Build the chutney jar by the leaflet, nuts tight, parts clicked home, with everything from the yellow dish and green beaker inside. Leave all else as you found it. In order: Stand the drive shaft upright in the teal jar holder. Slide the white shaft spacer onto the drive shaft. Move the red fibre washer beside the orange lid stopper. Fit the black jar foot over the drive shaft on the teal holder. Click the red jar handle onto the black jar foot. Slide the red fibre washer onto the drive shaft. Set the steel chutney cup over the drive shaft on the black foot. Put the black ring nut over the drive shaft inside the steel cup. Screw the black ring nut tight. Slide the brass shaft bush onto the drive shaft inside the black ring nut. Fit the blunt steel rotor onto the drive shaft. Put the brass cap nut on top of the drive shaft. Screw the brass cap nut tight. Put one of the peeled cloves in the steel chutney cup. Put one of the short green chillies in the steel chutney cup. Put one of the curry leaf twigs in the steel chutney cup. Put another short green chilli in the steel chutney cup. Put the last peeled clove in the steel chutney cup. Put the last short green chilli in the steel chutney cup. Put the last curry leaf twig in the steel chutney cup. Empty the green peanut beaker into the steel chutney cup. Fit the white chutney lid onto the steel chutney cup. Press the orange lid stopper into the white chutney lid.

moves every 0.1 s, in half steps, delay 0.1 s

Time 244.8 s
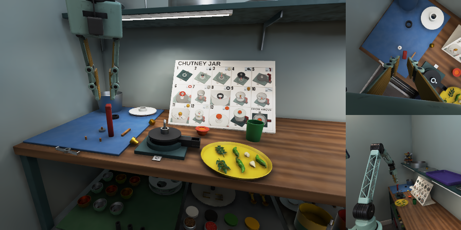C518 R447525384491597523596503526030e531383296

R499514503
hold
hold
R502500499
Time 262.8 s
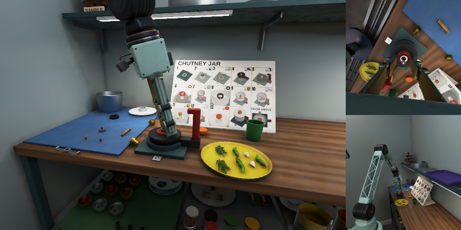C518 R496548375525597507472500596050e534386305

hold
hold
hold
hold
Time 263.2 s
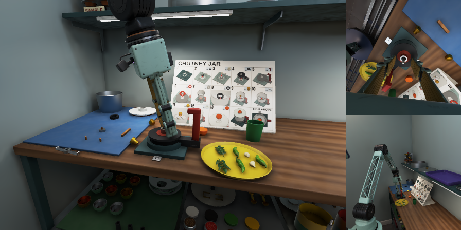C518 R496548375525597507472500596061e534386305

hold
R500490500
R500476500500498500500
R494458507502496499500
R487448516503492501540
R475452528503484501540
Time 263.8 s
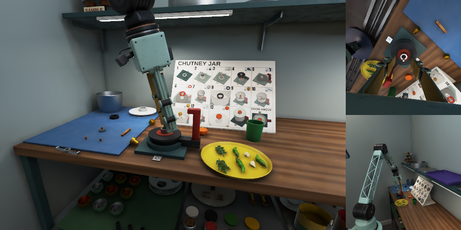C518 R496543375525597508470500595061e536384303

R467462540505478502540
R453482552508472503540
R448492561510468502540
R442498568510466502540
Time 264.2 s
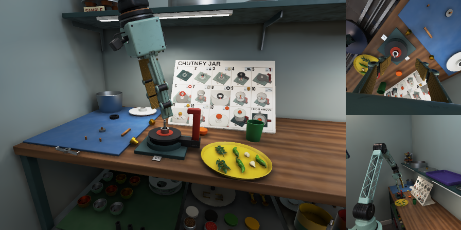C518 R487535385520597516453495588108e535384303

R440498569512464503528
R442498568512464503500
R442498568514464503500
R441498571514464503500
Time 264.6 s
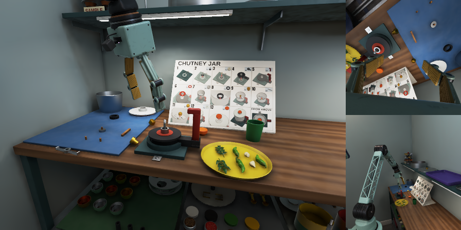C518 R475534400514595526432490573143e531389306

R440498569516464502500
R442498568518464501500
R442498568518464501500
R443500570519464499500
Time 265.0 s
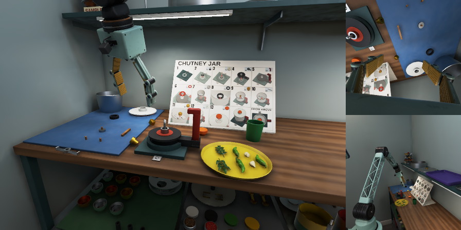C518 R462534414507592537415485551143e526395310

R443498570519464499500
R440498569519466499500
R443496570521468498500
R441498571522468495500
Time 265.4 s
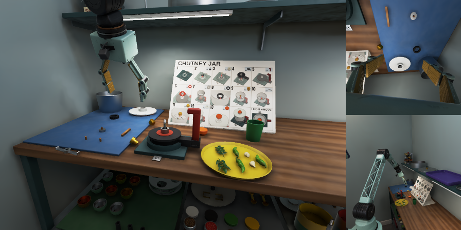C518 R452533427500589546406484530143e523399314

R441498571522466495500
R442498568524468494500
R443498570524468494500
R442498568523468493500
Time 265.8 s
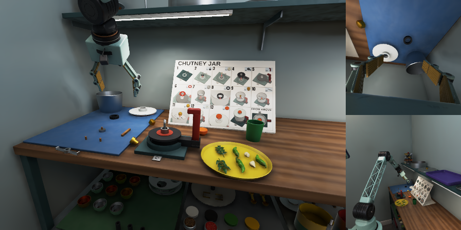C518 R439532442492582557401487505143e518407319

R444498569525470492500
R447498564523472493500
R451500558521476493500
R466506547516482497500
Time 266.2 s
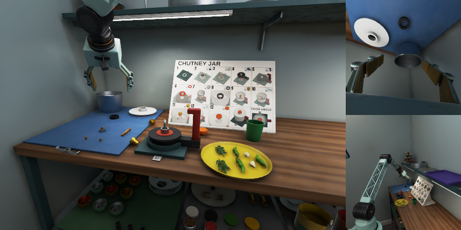C518 R426532457484574566402497480143e512419326

R475512534511488500500
R489514524507494501500
R495512513
R498506505
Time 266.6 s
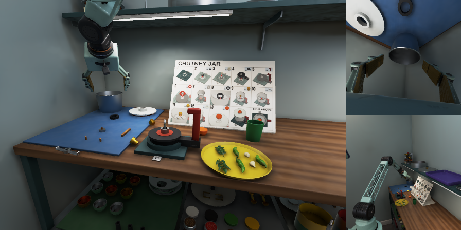C518 R421534463481571568404500473143e511423328

hold
hold
hold
hold
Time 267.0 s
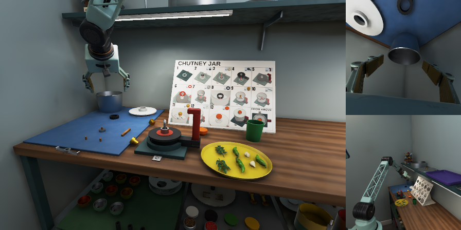C518 R421535464480570569404500472143e511424329

R498506501
R495512504
R493522509
R494524511
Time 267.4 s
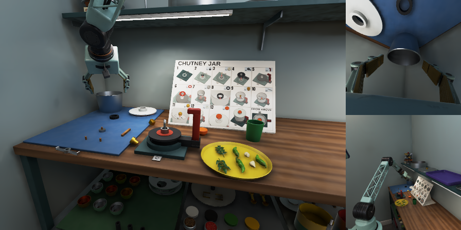C518 R420537465480570569404500472143e510425329

R495524513
R497520512
R498516510
R498506505
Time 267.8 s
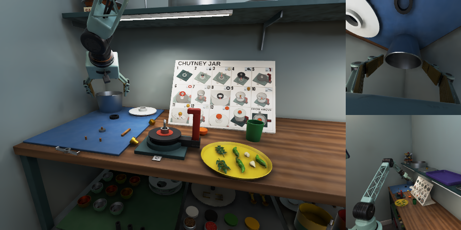C518 R420542467480570569404500472143e508430332

hold
hold
R500500500502500499478
hold
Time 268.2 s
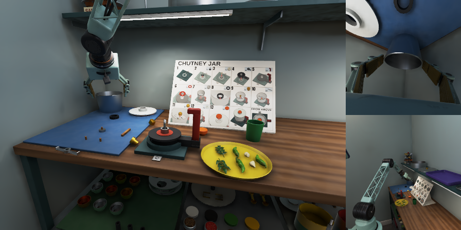C518 R419542468480570569404500472143e508430332

hold
hold
hold
hold
